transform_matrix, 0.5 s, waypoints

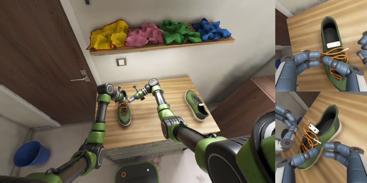R 610 -28 999, 17 61 -78, 67 -65 -36, 10, tips 0 -14 130, 12 13 131, -12 13 131. L 614 70 1023, 39 9 -92, -32 -92 -22, 4, tips 0 11 129, 12 -10 131, -12 -10 131. Base. Camera 110 -11 1787, 59 -9 -80, -15 -99 0
right matrix: 0.720 0.673 0.168 0.610 0.462 -0.645 0.608 -0.028 0.518 -0.361 -0.776 0.999; gripper: 0.010; thumb: 0.000 -0.014 0.130; index: 0.012 0.013 0.131; middle: -0.012 0.013 0.131
left matrix: 0.866 -0.315 0.388 0.614 -0.375 -0.923 0.089 0.070 0.330 -0.222 -0.917 1.023; gripper: 0.004; thumb: 0.000 0.011 0.129; index: 0.012 -0.010 0.131; middle: -0.012 -0.010 0.131
base: 0.000 0.000 0.000

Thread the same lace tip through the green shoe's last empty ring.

right matrix: 0.715 0.682 0.154 0.611 0.475 -0.635 0.609 -0.022 0.513 -0.362 -0.778 0.999; index: 0.012 0.014 0.131; middle: -0.012 0.014 0.131
left matrix: 0.866 -0.315 0.389 0.613 -0.376 -0.922 0.091 0.070 0.330 -0.225 -0.917 1.024; thumb: 0.000 0.012 0.130; middle: -0.012 -0.010 0.130
